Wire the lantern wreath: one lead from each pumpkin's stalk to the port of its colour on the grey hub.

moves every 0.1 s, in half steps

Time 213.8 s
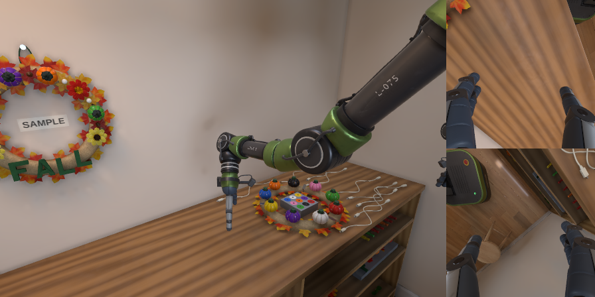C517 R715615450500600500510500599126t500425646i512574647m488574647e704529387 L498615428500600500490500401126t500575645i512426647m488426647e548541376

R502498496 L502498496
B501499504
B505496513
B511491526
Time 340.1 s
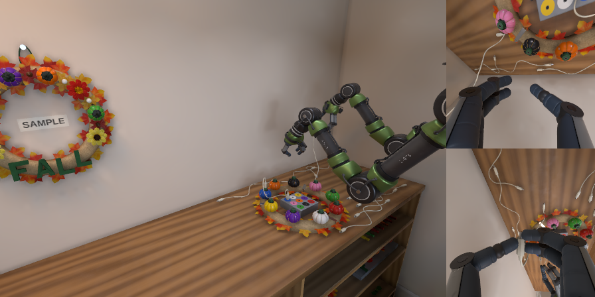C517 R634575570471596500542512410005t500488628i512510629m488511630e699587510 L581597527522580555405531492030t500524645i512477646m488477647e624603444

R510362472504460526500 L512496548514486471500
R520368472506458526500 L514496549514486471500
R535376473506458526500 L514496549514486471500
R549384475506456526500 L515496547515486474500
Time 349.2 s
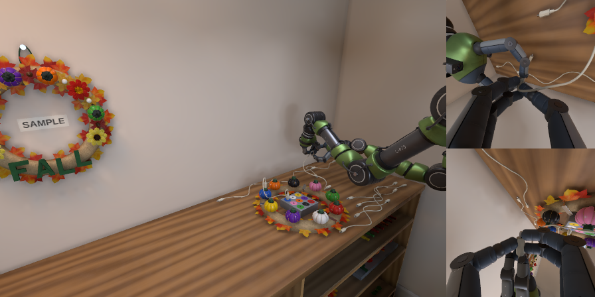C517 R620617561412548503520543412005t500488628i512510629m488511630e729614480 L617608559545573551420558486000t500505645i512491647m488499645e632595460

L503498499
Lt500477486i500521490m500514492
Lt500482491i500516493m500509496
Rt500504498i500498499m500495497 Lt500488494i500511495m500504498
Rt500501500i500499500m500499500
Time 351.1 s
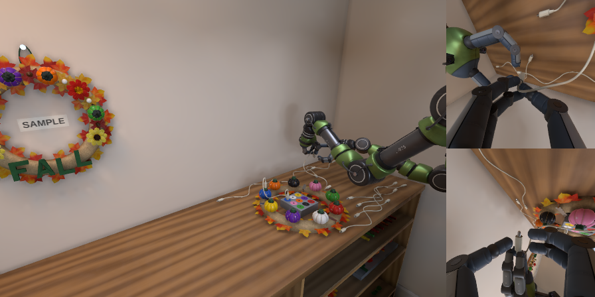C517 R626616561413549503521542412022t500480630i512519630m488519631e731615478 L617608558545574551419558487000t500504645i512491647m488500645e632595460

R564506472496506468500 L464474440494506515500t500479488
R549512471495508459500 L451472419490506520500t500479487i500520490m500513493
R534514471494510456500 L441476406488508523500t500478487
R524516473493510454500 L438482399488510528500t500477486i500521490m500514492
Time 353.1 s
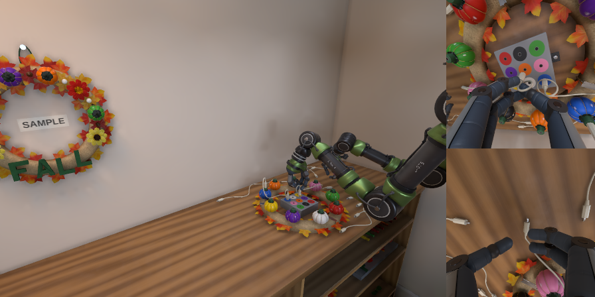C517 R639641544499600503524503403022t500480630i512519630m488519631e714609480 L580629497520597516403522487000t500504645i512491647m488501644e632611429

L503500499499500502500
R503498499
hold
hold
hold
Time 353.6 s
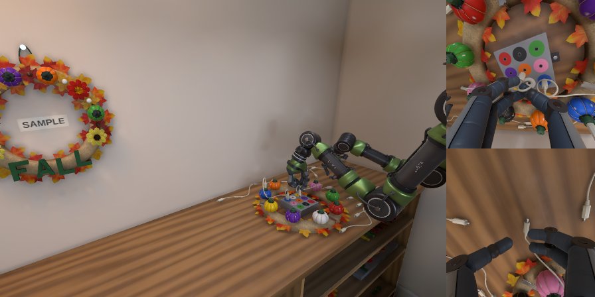C517 R639641544499600503524503403022t500480630i512519630m488519631e714609480 L580629497519597515403521487000t500504645i512491647m488501644e632611429

hold
R504498502 L502498501
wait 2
L503496499
hold
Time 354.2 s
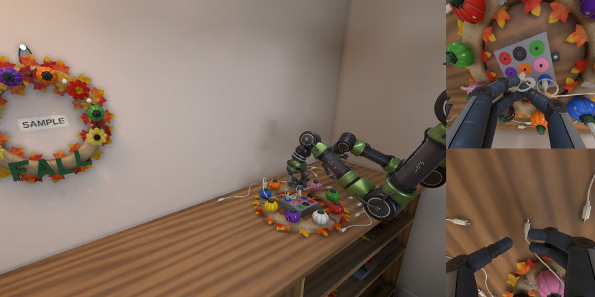C517 R640641544499600503524503403022t500480630i512519630m488519631e714609480 L580629497519597515403521487000t500504645i512491647m488501644e632611429

hold
L503498499
R501502498500502500500 L503502499502500501500
R502512494500510500500 L503512497508500501500
R502524490500520500500 L503524497514500502500
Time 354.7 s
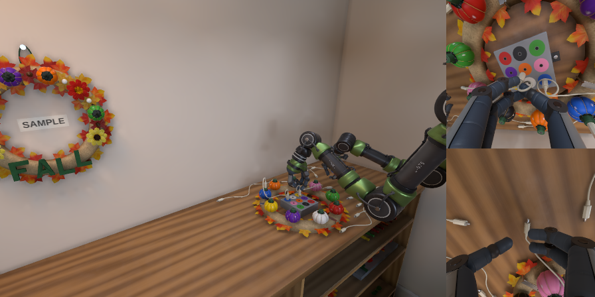C517 R640641544499600503523503403022t500480630i512519630m488519631e714609480 L580629497519597516403521487000t500504645i512491647m488501644e633612429

R504540486500528500500 L503530497
R502554484500530500500 L503528497
R502566484500522500500 L503524499
R504572486500514500500 L503522499502500501500
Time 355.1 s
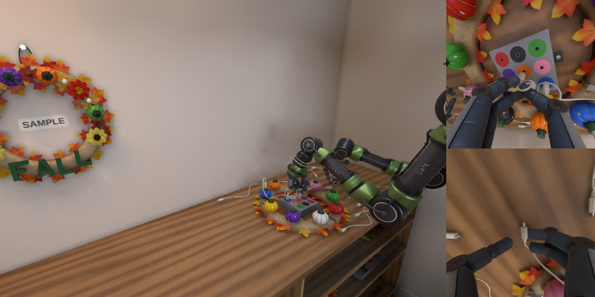C517 R640649542500600503509503400022t500480630i512519630m488519631e714610479 L580634497518596521403521488000t500504645i512491647m488501644e635613425

R504564491
R504550495
R502530496 L503506499
hold
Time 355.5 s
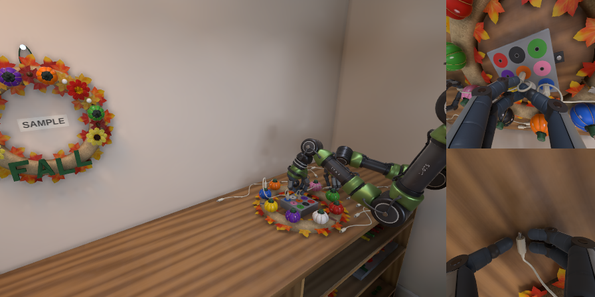C517 R640657541500600503506503400022t500480630i512519630m488519631e715610478 L580635497518596522403521488000t500504644i512490647m488501644e635613424

R501508498
hold
hold
Rt500504501i500496501m500495501 L503512499501500498500
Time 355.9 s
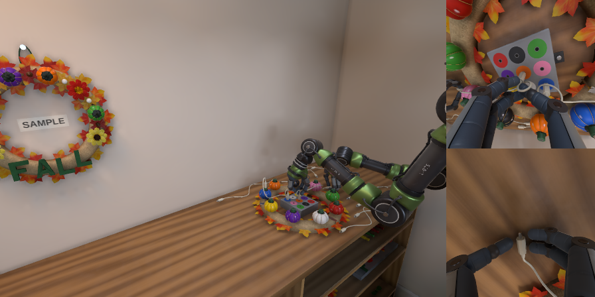C517 R640657541500600504506504400022t500480629i512519630m488519630e715610478 L580635497518596522403521488000t500504644i512490647m488501644e635613424

L503518499
Rt500504500i500495500m500495500 L503528499
Rt500504500i500495500m500495500 L503534499
Rt500504500i500495500m500495500 L503532499
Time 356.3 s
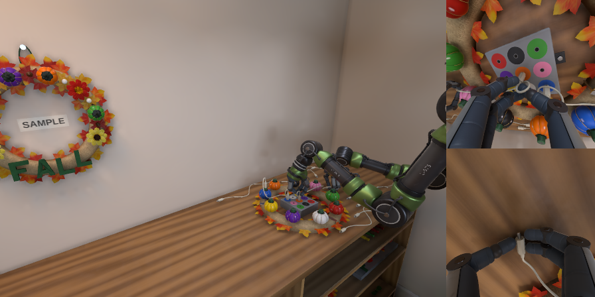C517 R640657541500600504506504400011t500485629i512513630m488513630e715610478 L580638497518596523403521488000t500503644i512489647m488501644e636614424

Rt500504501i500495500m500495500 L503524499
Rt500499501i500495500m500501500 L503510499
Rt500499500i500501500m500499500 L503502499
Rt500503498i500498498m500497498 L503496499
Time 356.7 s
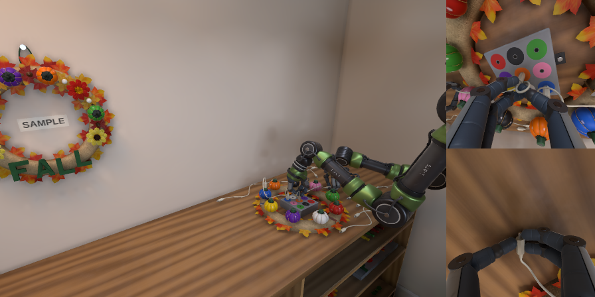C517 R640657541500600504506504400008t500486628i512510630m488512630e715610478 L580638497519596523403522488000t500503644i512489647m488501644e636614424

R503506499t500507496i500496497m500494497 L503492499
Rt500510495i500493497m500492497 L503490499
hold
Rt500508496
hold
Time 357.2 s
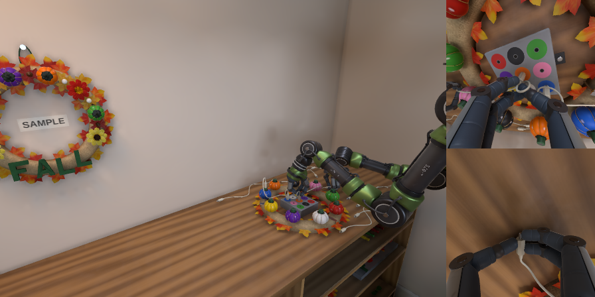C517 R640658541500600503506503400005t500488627i512509629m488511629e715610478 L580637497519596522403522488000t500503644i512490647m488501644e636614424

L503494499
hold
L503498499
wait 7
R503500499 Lt500477485
R498478499501500503500 Lt500481488i500520490m500510493
R493452501502500505500 Lt500497496i500506496m500496499
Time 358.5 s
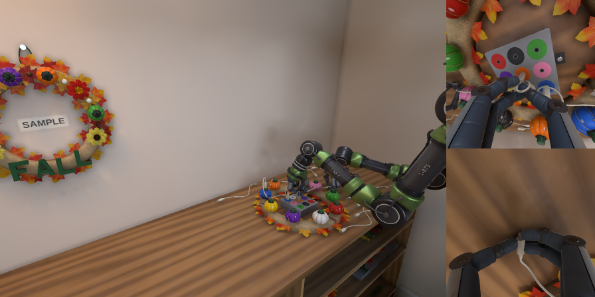C517 R640657541500600503506503400005t500488627i512509630m488511630e715610478 L580637497519596522403522488000t500503644i512490647m488501644e636614424

R481426505507500514500 Lt500515501i500492499m500481502
R469414507511502520500i500493496m500492495 L502492501t500520502i500487500m500478503
R459414509516502528500 L502466505t500520503i500486501m500481503
R455420509518502534500 L505438513t500510501i500491500
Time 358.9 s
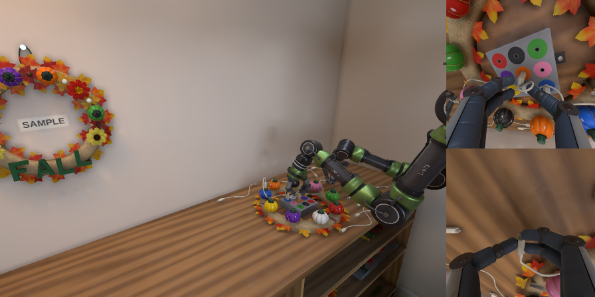C517 R635646542491599508505509400005t500488627i512509630m488511630e715610478 L580636497519596522403522488023t500521645i512480647m488481646e635613424

R452428511521502537500 L507412531501502498500i500497500
R452434511521504539500 L512400548503504493500
R452438511520504541500 L514398571508510486500
R452442511520504541500 L516402587512514477500
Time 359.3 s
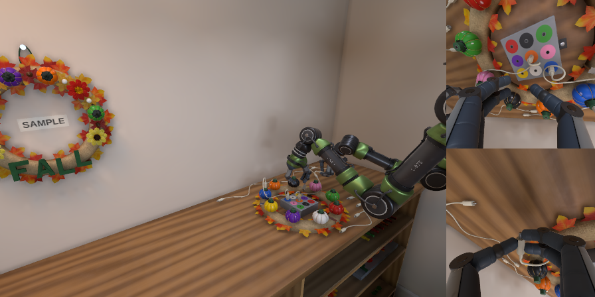C517 R627635544471594519500520402005t500488627i512509630m488511630e716611476 L581622504522595523404525490030t500524645i512476647m488477647e630610433

R452448511522502542500 L518408598517520470500
R452450511522502542500 L521416606519522465500
R452454511522504542500 L521426611520524463500
R454454511522504542500 L523434616519524460500
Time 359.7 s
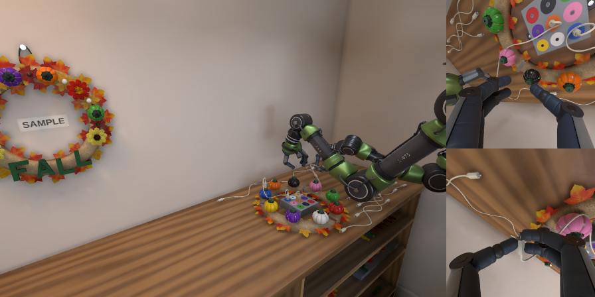C517 R619627547452583530493530405005t500488627i512509630m488511630e717612475 L584609520540587528409541504030t500524645i512476647m488477647e621601446

R454456511522504542500 L526440619517524459500
R454458511522504542500 L528448624517524459500
R455462509521502539500 L534456627514524462500
R458464508519502538500 L539468625512522466500
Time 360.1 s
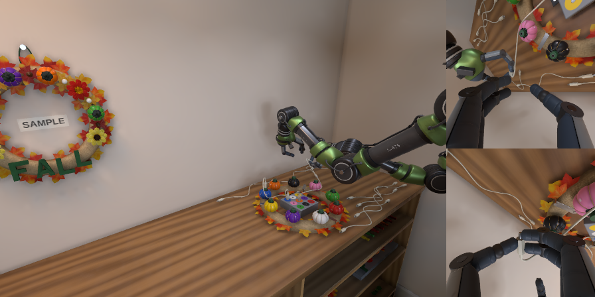C517 R612621549438568539484537409005t500488627i512509629m488511630e718612473 L588601537559575528420557518030t500524645i512476647m488477647e613588458

R460468507518502536500 L548492609510516472500
R465472507517502533500 L553512585507512479500
R474480504512502522500 L543520553
R487488501507500514500 L528514527
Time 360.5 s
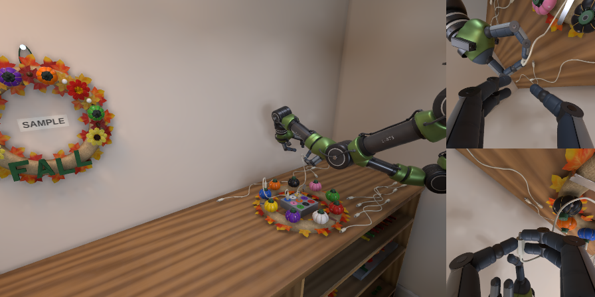C517 R604615550427551545475542413005t500488627i512509629m488511630e718612473 L596600555573564524432568528030t500524645i512476647m488477647e612579466

R496494500504500506500
hold
hold
hold
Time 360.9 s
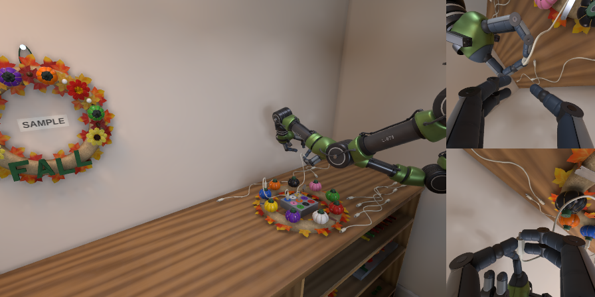C517 R603615550425548546474543414005t500488627i512509629m488511630e718612473 L597601556574563525432568528030t500524645i512476647m488477647e612579467

hold
hold
hold
L507516477498504504500t500496500i500504500m500504500
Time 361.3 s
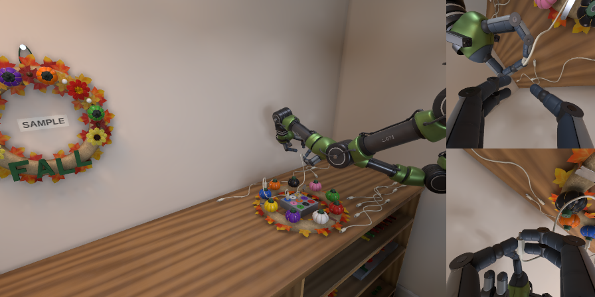C517 R603615551425548546474543414005t500488627i512509629m488511630e718612473 L597601556574563525432568528030t500524645i512476647m488477647e612579467

L513532458497506507500t500496499i500503499m500503499
L516536457496506509500t500488496i500509497m500510497
L513528469t500497499i500503499m500503499
L511514485498504504500t500490497i500508498m500509498
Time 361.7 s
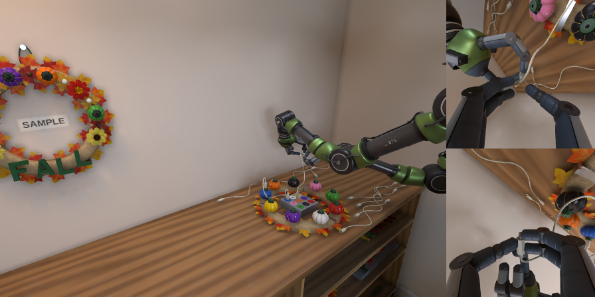C517 R603615551425548546474543414005t500488627i512509629m488511630e718612473 L598605551572566522431566529017t500516643i512482645m488483645e614584463

Lt500502501i500498501m500499501
Lt500505502i500497502m500496502
L503500497i500496502
hold
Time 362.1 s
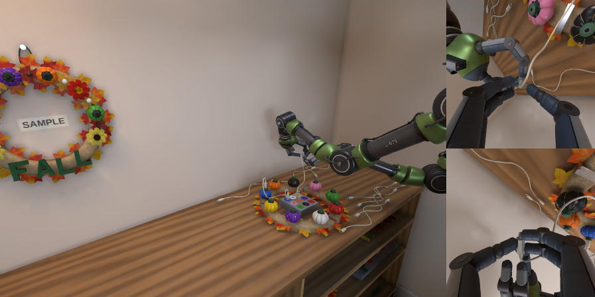C517 R603615551425548546474543414005t500488627i512509629m488511630e717612473 L599607550572566521431566530020t500519645i512481646m488482647e615585463

Lm500499500
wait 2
L503498499502500501500t500496500i500505500m500505500
hold
L501498498t500496500i500505500m500505500
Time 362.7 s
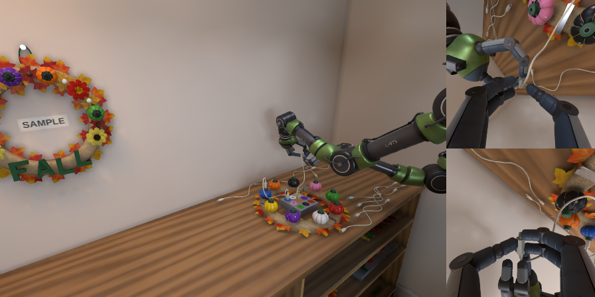C517 R603615551425548546474543414005t500488627i512509629m488511630e717612473 L599607550572567521430565530015t500517645i512485647m488485647e615585463

Lt500496500i500505500m500505500
Lt500496500i500505500m500505500
Lt500496500i500505500m500505500
Lt500496500i500505500m500505500
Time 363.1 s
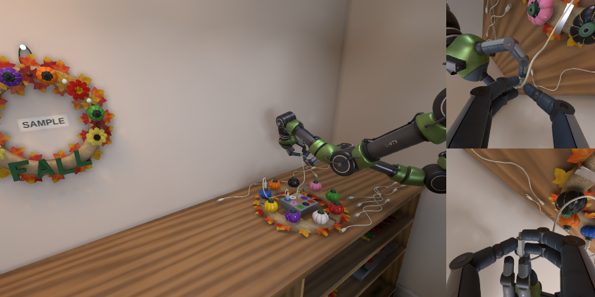C517 R603615551425548546474543414005t500488627i512509629m488511630e717612473 L599607550572567521430565530005t500512645i512490647m488490647e615585463

Lt500496500i500505500m500505500
Lt500496500i500505500m500505500
Lt500496501i500500499
Lt500499500i500502499m500501499
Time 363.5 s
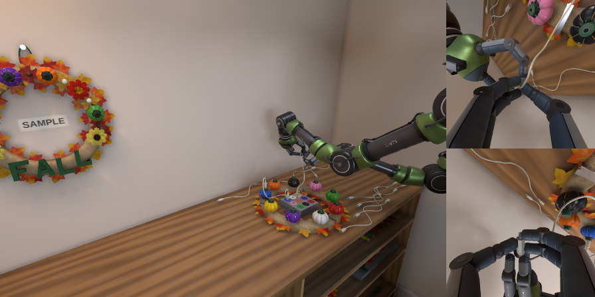C517 R603615551425548546474543414005t500488627i512509629m488511630e717612473 L599607550572567521430565530000t500509646i512492647m488495647e615585463

Lt500493496i500509496m500506497
Lt500484491i500517494m500513494
Lt500488494i500513495m500510496
Lm500507497
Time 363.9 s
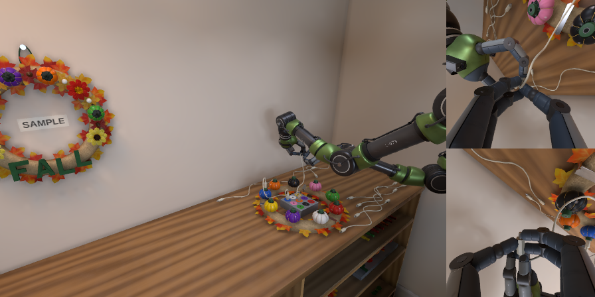C517 R603615551425548546474543414005t500488627i512509629m488511630e717612473 L599607550572566521430565530000t500507644i512493647m488500645e615585463

hold
Rt500506497i500495498m500494498
Rt500502499i500498499m500498499
Rt500499500i500501500m500501500
Rt500498500i500502500m500502500
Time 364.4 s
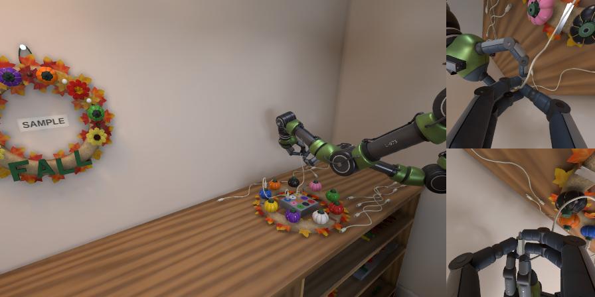C517 R603615551425548546474543414008t500487628i512510630m488512631e717612473 L599607550572567521430565530000t500507644i512493647m488500645e615585463

Rt500497500i500503500m500503500
Rt500496500i500504500m500504500
Rt500494501i500508500m500505500
Rt500495501
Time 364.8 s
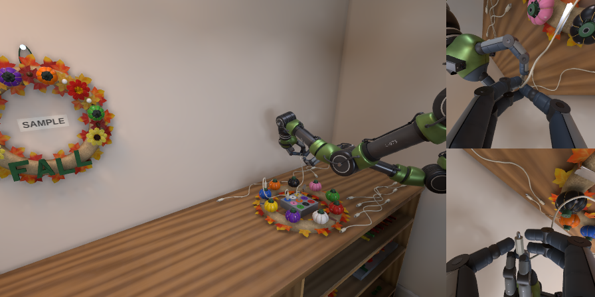C517 R603615551425548546474543414016t500483628i512514630m488516631e718612473 L599607550572567521430565530000t500507644i512493647m488500645e615585463

Rt500498501m500503500
Rt500499501i500502501 L503498499
Lt500488494i500513494m500507497
Lt500487494i500514494
R507498494 Lm500508496
R530496480 Lt500486493
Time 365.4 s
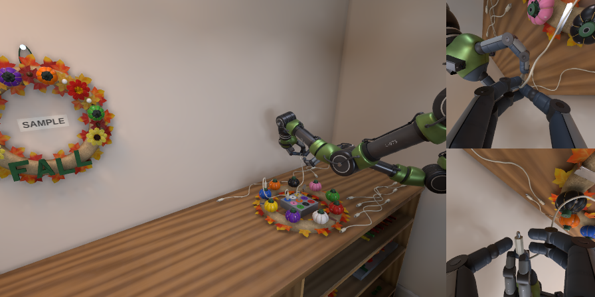C517 R604615550425548546474543414022t500480629i512519631m488519631e718612473 L599607550572567521430565530000t500507644i512493647m488500645e615585463

R557494461 L501498498499500502500
R582498439500498496500 L488490493499500508500t500485492i500515493m500508495
R593504422498494490500 L476484486496500514500m500509495
R594514414496488479500 L463480480494500519500i500516492
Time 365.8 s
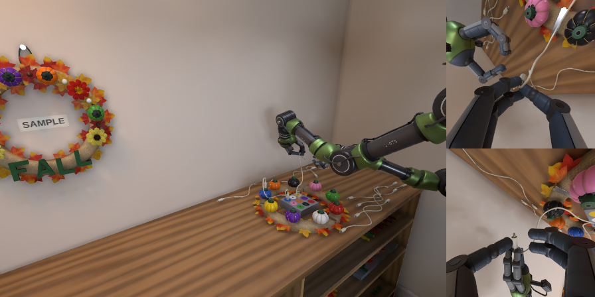C517 R616615541426551545477543413022t500480629i512519631m488519631e728615468 L597606549569570521428563530000t500507644i512493647m488501644e615585463

R589520411493484469500 L457480478493502521500t500484491m500509495
R578524416490480461500 L451482477494502526500t500483491i500517492
R568526420490478457500 L449484477493502527500m500510495
R561528426489476454500 L448486474492502529500t500483491
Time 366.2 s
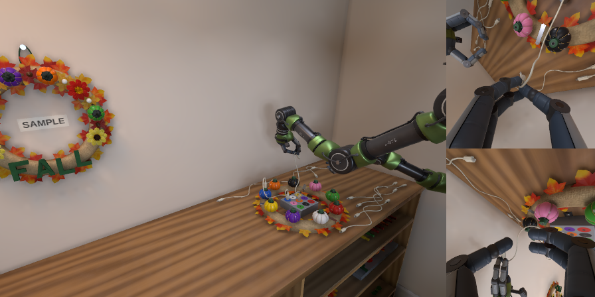C517 R628619528434567535494542409022t500480629i512519631m488519631e739617462 L589603545559579517420554528000t500506644i512493647m488501644e613583463

R555530430489476454500 L448488474491502531500i500518491m500511494
R550528432489476454500 L447490471491502531500t500482490
R547530435489476454500 L447494471491502531500i500519491
R545530439489476454500 L445496471491502531500t500481489m500512493
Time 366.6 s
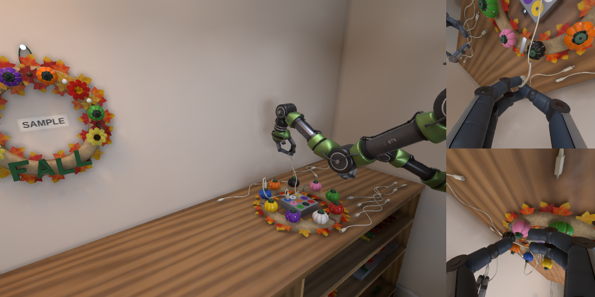C517 R636624517449583523516536408022t500480629i512519631m488519631e742618461 L580602541545588513413541527000t500506644i512494647m488501644e613583464

R542532440489476454500 L442500472491502531500i500519490
R540534441489474454500 L440506468491502531500t500481489i500520490
R540536441488476456500 L438512468491502531500t500481489m500513493
R539540443490476457500 L438520468493502527500
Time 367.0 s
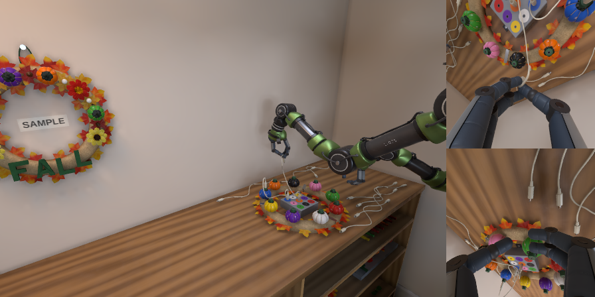C517 R642630509466593514533526409022t500480629i512519631m488519631e742618461 L571603537532594509408529526000t500505643i512494647m488501644e612583463

R537542442490476457500 L440528468493502523500t500480488i500521489
R536548444490478457500 L446540473495502517500m500514492
R534554445491480459500 L455548477t500479488
R531566450492484466500 L468554482i500522488
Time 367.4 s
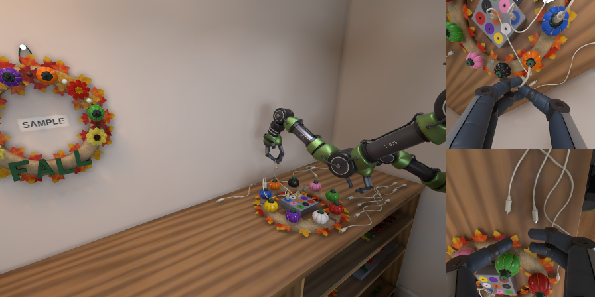C517 R648637500487599506548512413022t500480629i512519631m488519631e741618461 L562609532522597505406520526000t500505643i512494647m488501644e612585460

R527570457493488475500 L481554488t500479487m500515491
R519556471495492485500 L492538492
L497520497
Lt500480488i500521488m500514492
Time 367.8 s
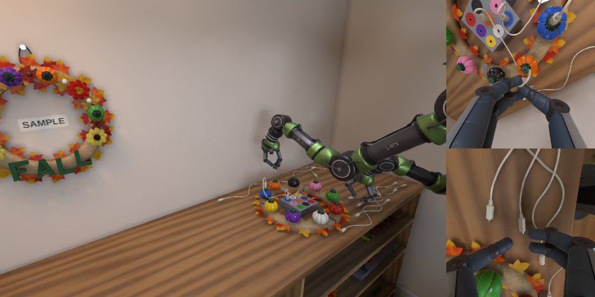C517 R652646495498600503554504416022t500480629i512519631m488519631e743618460 L559616531522597505406520527000t500504643i512494647m488501644e612587458

Lt500484491i500518491m500511494
R503500499 L503500499t500488494i500515493m500508496
Lt500492497i500512495m500505498
Lt500495498i500509496m500502499
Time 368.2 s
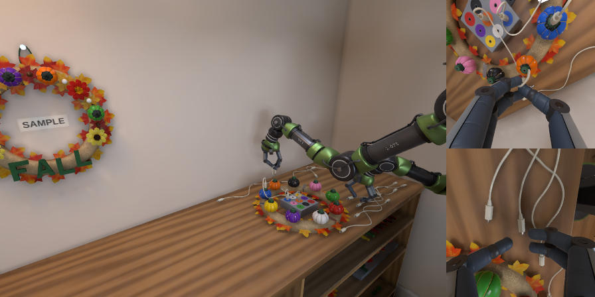C517 R652647495498600503554504416022t500480629i512519631m488519631e743618460 L559617531522598505406520526000t500505643i512494648m488500645e612588458

hold
R503502499 L503498499501500498500t500493497i500510495m500504498
R503516499 L501506498502500486500
R503534497500498500500 L499514497505500472500t500491496i500512494m500506497
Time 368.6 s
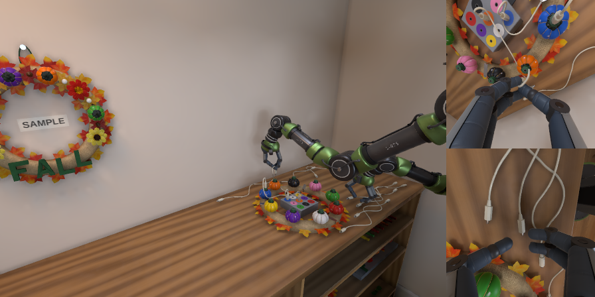C517 R652648495498600503554504416022t500480629i512519631m488519631e743618460 L559617531525597505406523527000t500505644i512493648m488499645e611587458

R503546497 L499522497506500459500m500507497
R501550498 L500524496507500457500t500490495i500513494
R501544498 L500522496507500468500t500489494i500514493m500508496
R503538499 L502520496
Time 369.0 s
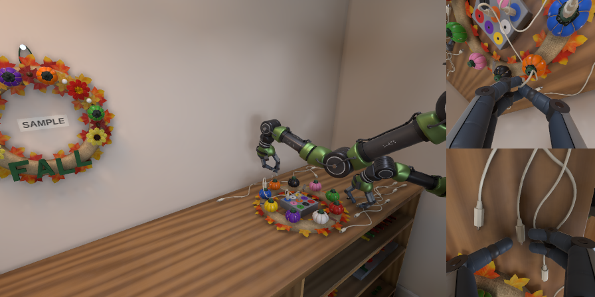C517 R652656495498600503555503416022t500480629i512519631m488519631e745618460 L559621531544589508413540528000t500505643i512494647m488500645e605583457

R503526499 L503518499t500488494i500515493m500509496
L504518500t500487493i500515492m500509495
L504514500
Lt500486493i500517492m500510495
